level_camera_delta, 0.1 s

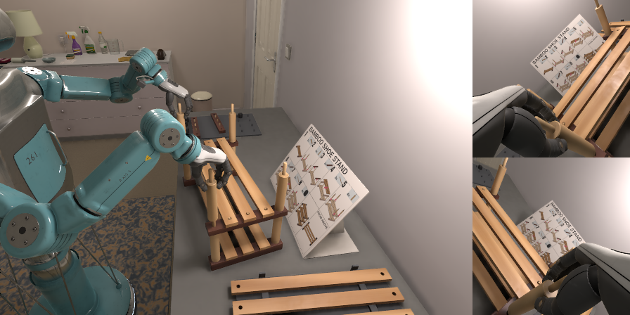R -61 438 537, 0 100 3, 83 -1 56, 19, tips 16 29 124, 22 63 125, 4 63 125. L -209 438 948, 0 100 -2, -100 0 -9, 17, tips 16 -30 124, 21 -65 125, 4 -60 125. Base. Camera 767, 0 55 83, 100 0 0

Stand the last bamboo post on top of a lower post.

R500506500500500500485t502516495i498487495m500495498 L500506501500500500486t502484496i499511497m501505498 B500500500
